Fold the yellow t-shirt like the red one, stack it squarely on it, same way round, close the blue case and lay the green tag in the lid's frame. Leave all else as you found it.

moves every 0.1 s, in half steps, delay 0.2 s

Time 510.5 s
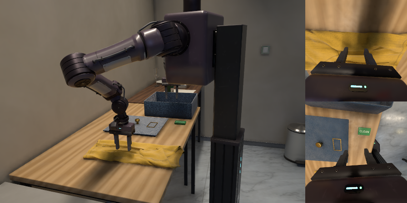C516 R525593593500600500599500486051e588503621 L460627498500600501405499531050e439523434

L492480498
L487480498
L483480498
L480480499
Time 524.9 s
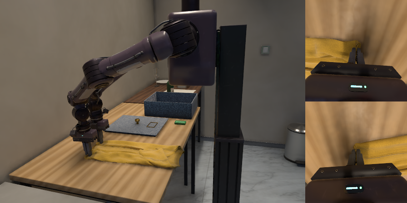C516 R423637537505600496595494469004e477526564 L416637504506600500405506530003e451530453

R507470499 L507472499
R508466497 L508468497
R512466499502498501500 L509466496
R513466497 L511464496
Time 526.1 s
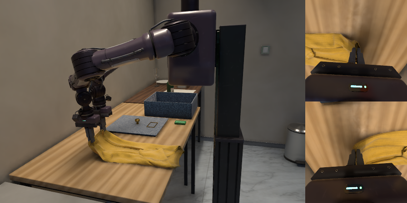C516 R430617535505600497595495469004e478514579 L423617502506600500405506531003e447520440

R516480495 L516482495
R511488496 L511490496
hold
L503498499
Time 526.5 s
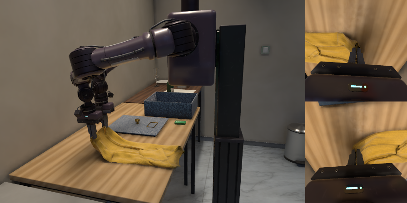C516 R432613535505600497595495469004e479512581 L426614501506600500405506531003e447519437

hold
hold
R504498500
R507496499 L503496499
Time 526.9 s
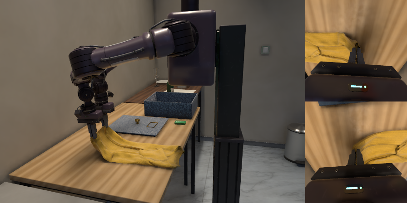C516 R432614535505600497595494469004e479512581 L426613501507600500405506531003e447519437

R510488498 L508488497499500502500e497486501
R513480497499502502500e501486507 L513482496501500503500e496478496
R518476496 L518478496501500503500e496478494
R522476493501500503500 L521476495501500503500e498482490
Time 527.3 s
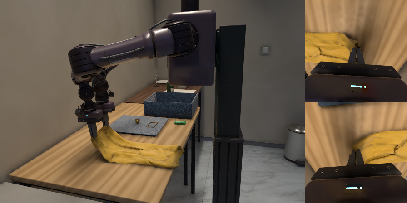C516 R434611534504600497595495469004e480511583 L427612501505600500405505531003e446516436

R522474493500500504500 L522476493500500504500e499488488
R523474494500500504500 L522476493502500505500e500486482
R524474492501500503500 L523476494e498478490
R527474491503500504500 L524476492501500503500e499472488
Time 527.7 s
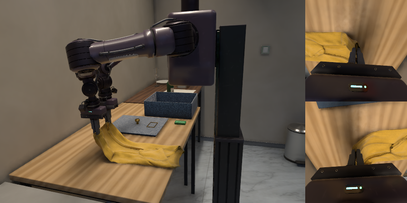C516 R438606533502600497595498469004e481507587 L431606499502600501405502531003e446512432

R529476492503500504500 L524476492502500505500e500476487
R529476492502500505500 L527478491502500505500e502486483
R528476489502500505500 L529480492502500505500e503494481
R530480490502500505500 L527480491502500505500e503494486
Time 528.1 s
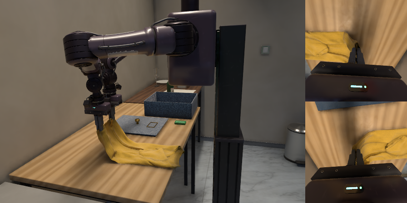C516 R444601531498600499595501469004e483505589 L436602498499600502405499531003e446507428

R529482492502500505500 L526480493502500505500e501478489
R527484491502500505500 L526484493502500505500e500474496
R526486493500500504500e499498502 L524486492500500504500e501484494
R523486494500500504500e502482501 L523486494501500503500e501492494
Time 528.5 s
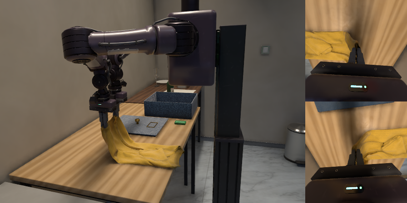C516 R450597529494600500595506469004e484503591 L442598496495600503405494531003e447503425

R523490494e499476497 L522490493501500503500
R519492494501500503500e499484497 L516492495500500504500
Re499494497 L510494498501500503500
L504498500
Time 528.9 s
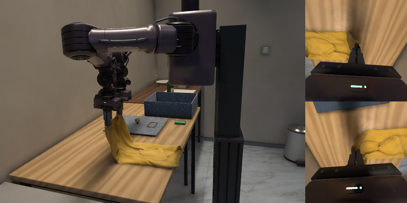C516 R454595528492600500595508469004e484499591 L446596494492600504405491530003e447502423

hold
hold
hold
hold
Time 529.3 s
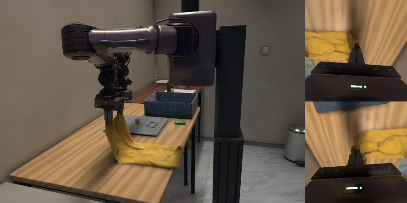C516 R454595528492600500595508469004e484499591 L446595495492600504405491530003e447502423

R504498497
hold
R501500498
hold
hold
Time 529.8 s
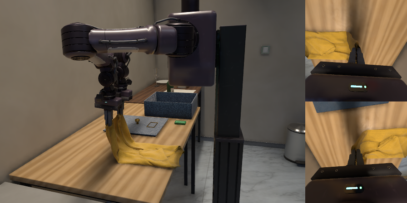C516 R454595527492600500595508469004e484499591 L446595494492600504405491530003e447502423

hold
L503498499 B498500500
B488500500
B474500500
R510494498501500503500 B459500501
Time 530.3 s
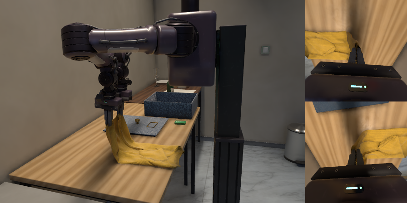C516 R455595527492600500595508469004e486499590 L447596494493600504405492530003e449502422

B449500501
B444500501
B443500501
B448500501
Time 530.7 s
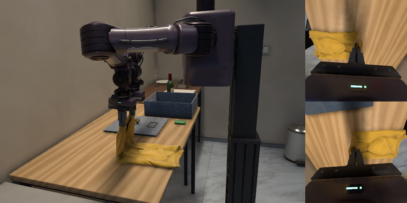C516 R477594521491600501595509469004e506499585 L469595488492600504405491530003e470502417

B457500501
B470500500
B484500500
hold
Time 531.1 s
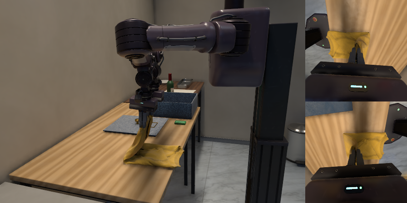C516 R495594516491600501595509469004e524499580 L488595484492600504405491530003e489502412

hold
hold
hold
hold
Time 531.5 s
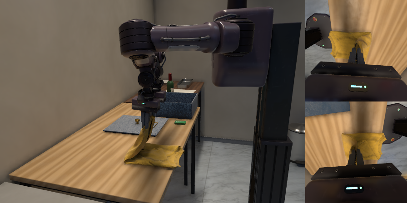C516 R495595517492600500595508469004e525499580 L487596484493600504405492530003e490502412

hold
hold
hold
hold
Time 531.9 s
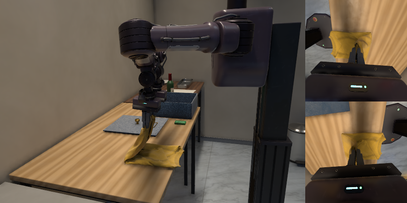C516 R496594516491600500595509469004e525499580 L488595483492600504405491530003e490502412

hold
hold
hold
hold
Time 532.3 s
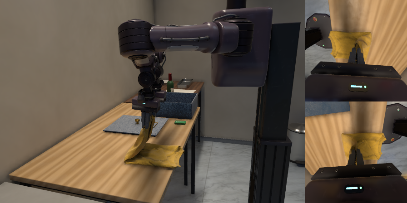C516 R496595516491600500595509469004e525499580 L488595484492600504405491530003e490502412

R510504498501500503500 L508502497501500503500
R518508496502500505500 L515508496502500505500
R523512494503500508500 L521512495503500508500
R523512494503500508500 L523512494503500508500
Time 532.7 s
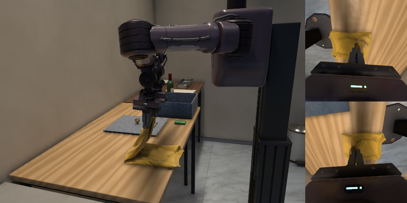C516 R498596516489599501595511470004e525500580 L489596483490599505405489530003e490503411

R526514493503500508500 L523512494503500508500
R526516493503500508500 L523514494503502508500
R526518493503500508500 L525516495503502508500
R526518493503500508500 L525516495503500508500
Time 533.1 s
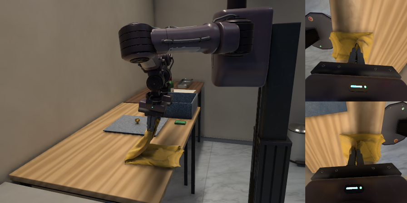C516 R503599514483599503594517470004e524502579 L494599482485599507406483530003e490505410

R528520494504500509500 L524518492502500510500
R528522494504500509500 L526520493504500511500
R526522493504500511500 L526522493504500511500
R526522493504500511500 L524522492504500511500
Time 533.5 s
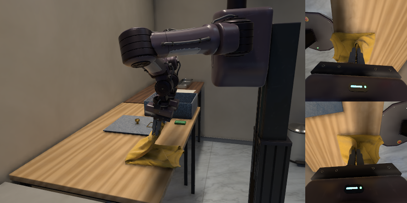C516 R508604513477597506593524470004e523505575 L499604480478597509408476530003e490508411

R524524492504500513500 L524524492504500511500
R524526492504500513500 L525526495504500513500
R524528492504500513500e487522464 L526528493504500513500e499522515
R523528494504500513500e488526462 L523528494504500513500
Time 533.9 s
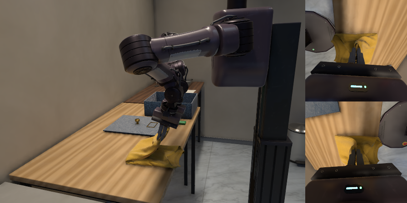C516 R513609511468594509590533471004e520510569 L504610479470595511410467529003e490514412

R521528495504500513500e489526459 L521526495504502513500
R521528495504500513500e485516450 L521526495504500513500
R519526494504500511500e487506442 L518526496503500513500
R518524496504500511500e493516447 L515526496504500511500
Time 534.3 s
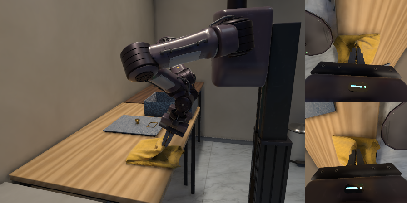C516 R517616510459591511586542472004e517515559 L508616477460591515414458528003e491519415

R515522496504500511500 L513522497504500511500
R515522496504500509500 L513520497504500511500
R514520498503500508500 L513520497503500508500
R513520497503502508500 L512520499503500508500
